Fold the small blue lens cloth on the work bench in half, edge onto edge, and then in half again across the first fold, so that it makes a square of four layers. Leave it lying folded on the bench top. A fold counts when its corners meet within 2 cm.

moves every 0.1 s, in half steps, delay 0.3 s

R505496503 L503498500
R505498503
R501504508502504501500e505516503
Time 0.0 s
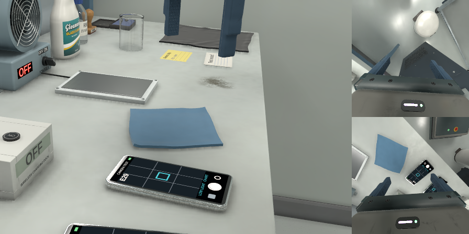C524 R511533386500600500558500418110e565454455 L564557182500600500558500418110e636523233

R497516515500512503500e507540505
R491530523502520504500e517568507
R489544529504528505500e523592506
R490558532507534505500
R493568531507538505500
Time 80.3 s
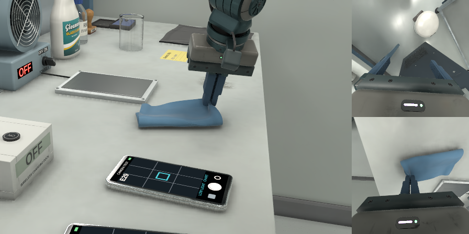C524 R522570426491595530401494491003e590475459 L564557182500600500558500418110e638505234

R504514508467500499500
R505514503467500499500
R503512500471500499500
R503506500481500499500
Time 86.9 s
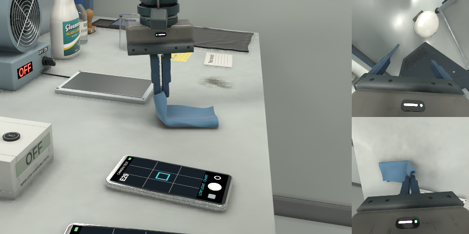C524 R503565422508600501401508487004e580481450 L564557182500600500558500418110e638505234

R539502503
R524500500
hold
hold
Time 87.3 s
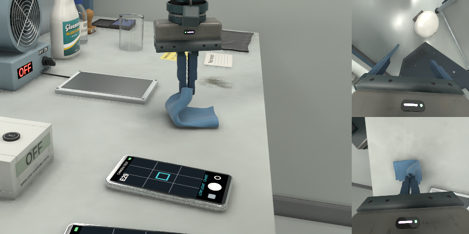C524 R513565423507600501401508488004e582469458 L564557182500600500558500418110e638505234

hold
R512502504
R523508506
R527514507
R525518506
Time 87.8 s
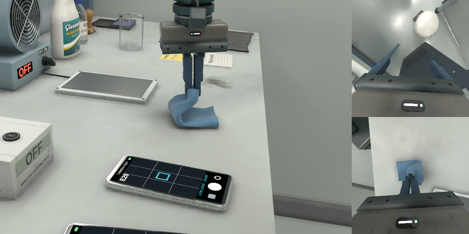C524 R514565423508600501401508488004e582468459 L564557182500600500558500418110e638505234

R519518504
R515516503
R509508501
hold
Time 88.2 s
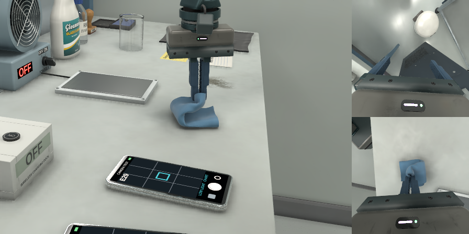C524 R517568424508600501401508488004e583467460 L564557182500600500558500418110e638505234

hold
hold
hold
hold
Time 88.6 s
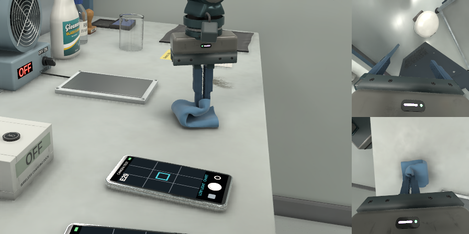C524 R519571424508600501401508488004e584470459 L564557182500600500558500418110e638505234

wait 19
R507496500
R512494501
R513496502
R513496502
hold
hold
hold
